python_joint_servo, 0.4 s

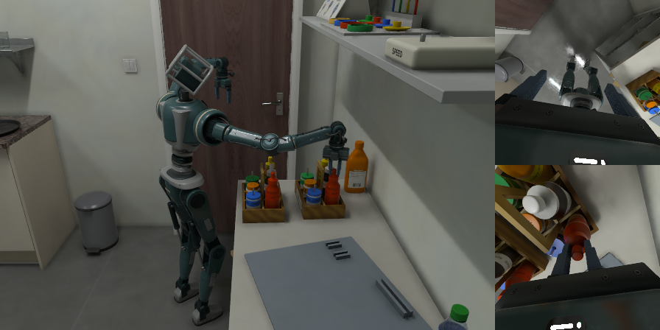R joints 69 67 -29 39 50 -108 -71, 395 -704 217, 0 -1 -100, 53 -85 1, 26. L joints 135 36 -96 109 131 -98 74, 333 115 406, 0 0 -100, 0 -100 0, 110. Torso joints 491. Base. Camera -893 -1765 982, 55 73 -41, 80 -60 -1
right.servo_j([1.207, 1.166, -0.507, 0.681, 0.881, -1.878, -1.233])
right.gripper.move(0.026)
left.servo_j([2.355, 0.625, -1.670, 1.898, 2.289, -1.710, 1.292])
left.gripper.move(0.110)
torso.move(0.491)
base.move(0.000, 0.000, 0.000)

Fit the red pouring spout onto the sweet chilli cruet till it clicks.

right.servo_j([1.223, 1.164, -0.511, 0.679, 0.872, -1.883, -1.236])
right.gripper.move(0.031)
